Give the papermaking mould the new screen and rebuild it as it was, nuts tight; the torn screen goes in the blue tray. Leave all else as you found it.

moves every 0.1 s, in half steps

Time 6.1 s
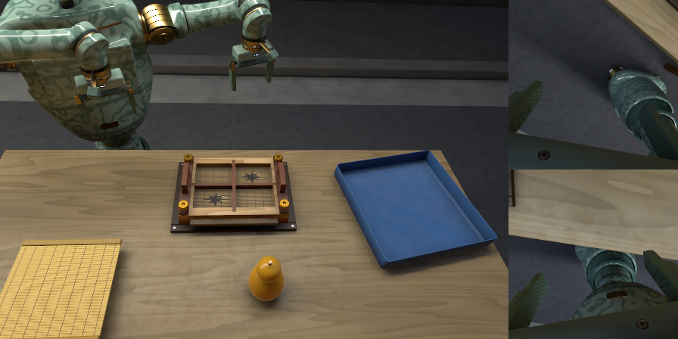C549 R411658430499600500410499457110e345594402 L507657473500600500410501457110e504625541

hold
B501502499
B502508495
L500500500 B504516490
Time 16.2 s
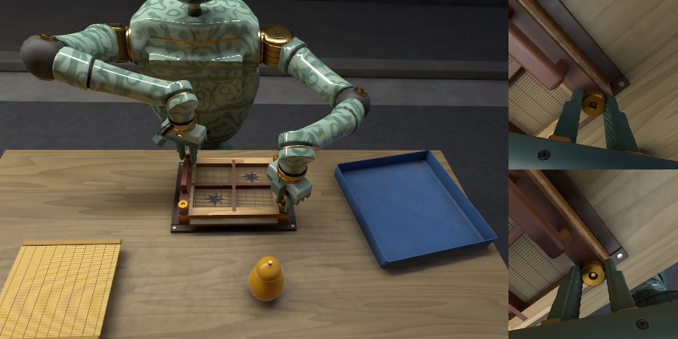C549 R463683416500600500404500528026e394604413 L531683377500600500570500428025e576639433

R500500500498384499500 L501498503502384501500
R499500502498382499500e487550486 L501498503502382501500
R499500502498382499500 L499498502502382501500
R499500502498382499500e494554489 L499498502502380501500
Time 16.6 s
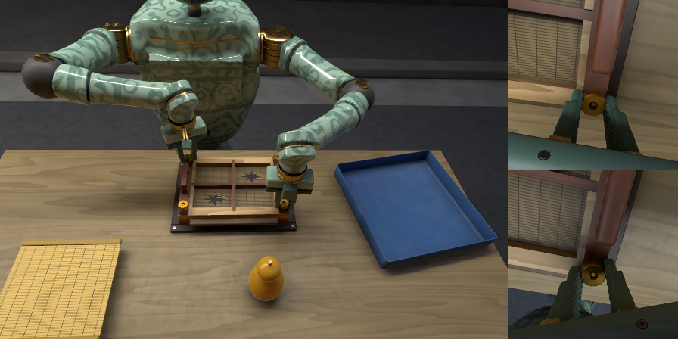C549 R463683416500600501412500453026e391614410 L532683377500600499600500497025e577633433

R500500500498382499500 L499498502502382501500
R498500499498382499500 L499498502502382501500
R498500499498382499500 L499498502502382501500
R498500499498382499500e498552495 L499498502502382501500
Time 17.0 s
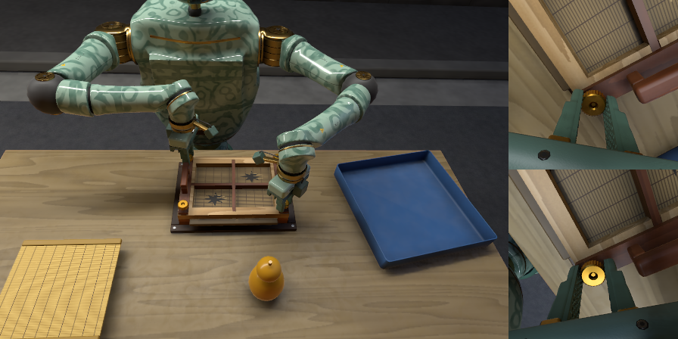C549 R463682416500600501482501402026e390624409 L532683377501600499564500577025e577627433

R498500499498384499500 L499498502501382503500
R498500499498382499500 L500498500501382503500e497464503
R498500499498382499500 L498498499501382503500
R498500499498382499500e502552501 L498498499501382503500
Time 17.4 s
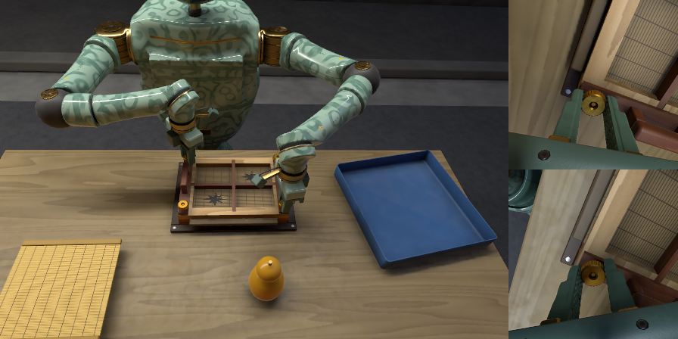C549 R463682416499600501566501425026e391634408 L532683377501600500480500598025e576620433

R498500499498382499500 L500498500501382503500
R497500501498382499500 L500498500502382501500
R497500501498382499500e507552505 L500498500502382501500
R497500501498382499500 L500498500502380501500
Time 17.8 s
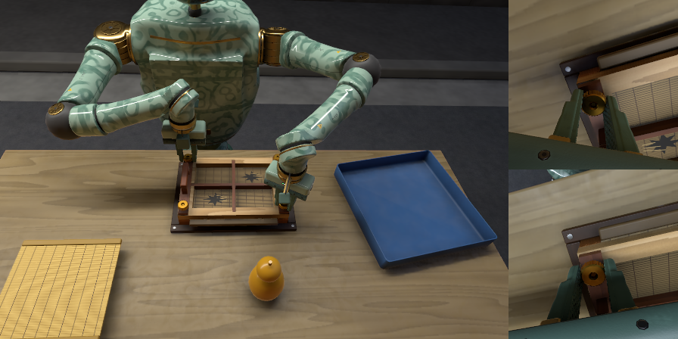C549 R463682416499600500600501505026e393645409 L532683377501600500411501545025e574614434

R497500501498382499500e505524504 L500498500502382501500
R497500501500382500500e497508503 L500498500502382501500
R497500501500382500500e496502500 L500498500501382503500e495486502
R497500501500382500500e497502501 L502498501501382503500e504502502
